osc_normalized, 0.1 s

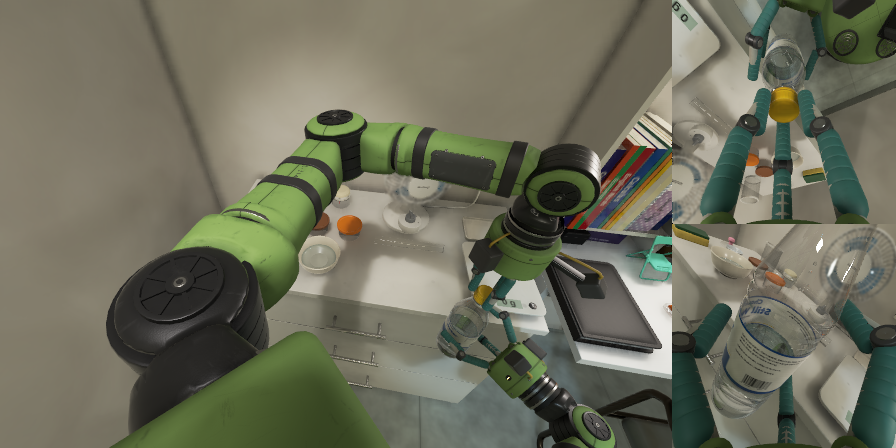R 465 154 115, 2 100 1, 49 -1 87, 97. L 452 140 239, 0 0 -100, -74 -67 0, 30. Camera 96 67 662, 40 58 -71, 82 -57 0

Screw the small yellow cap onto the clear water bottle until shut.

[0.000, 0.000, 0.000, 0.000, 0.000, 0.000, -1.00, 0.000, 0.000, 0.000, 0.000, 0.000, 0.000, 0.59]
